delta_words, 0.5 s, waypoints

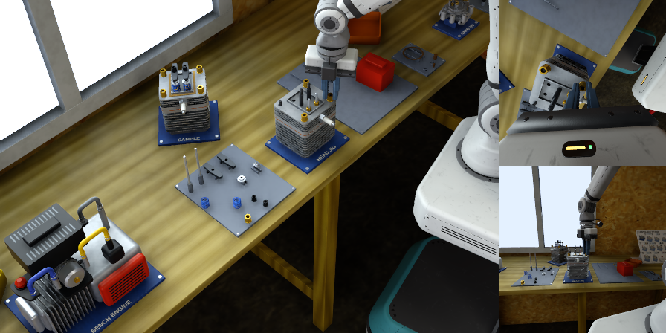R 122 1100 1217, 0 100 0, 97 0 -23, 12. Base. Camera 1247, -4 74 67, 100 6 0

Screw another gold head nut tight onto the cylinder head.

R right 0 cw 66 close 5 B500500500
